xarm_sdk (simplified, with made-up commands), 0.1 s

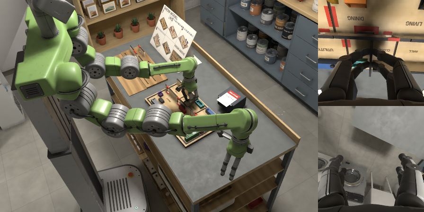R 624 -466 298, 0 0 -100, 76 64 0, 126, tips 18 -74 147, 18 74 147, -18 74 147, -18 -74 147. L 606 133 69, 0 -1 -100, -34 94 -1, 1, tips 18 9 146, 18 -9 146, -18 -9 146, -18 8 146. Base. Camera 281 -1066 1353, 8 68 -73, 97 -22 -10
right.set_servo_cartesian([623.7, -465.9, 298.4, 179.8, -0.1, 130.1])
right.set_gripper_position(850)
right.move_thumb(18.4, -73.8, 146.7)
right.move_index(18.4, 73.7, 146.7)
right.move_middle(-18.4, 73.7, 146.7)
right.move_ring(-18.4, -73.7, 146.7)
left.set_servo_cartesian([605.9, 132.7, 69.0, -179.2, -0.1, -160.2])
left.set_gripper_position(10)
left.move_thumb(17.9, 8.8, 145.7)
left.move_index(18.4, -8.6, 146.0)
left.move_middle(-18.4, -9.2, 146.1)
left.move_ring(-18.4, 7.9, 145.9)
base.move(0.0, 0.0, 0.0)

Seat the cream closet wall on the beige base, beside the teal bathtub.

right.set_servo_cartesian([623.8, -465.8, 298.3, 179.8, -0.1, 130.1])
left.set_servo_cartesian([605.6, 132.8, 67.0, -179.2, -0.3, -160.2])
left.set_gripper_position(19)
left.move_thumb(17.9, 9.8, 145.6)
left.move_index(18.4, -9.6, 146.0)
left.move_middle(-18.4, -10.3, 146.1)
left.move_ring(-18.4, 9.0, 145.9)
base.move(0.0, -0.1, 0.0)
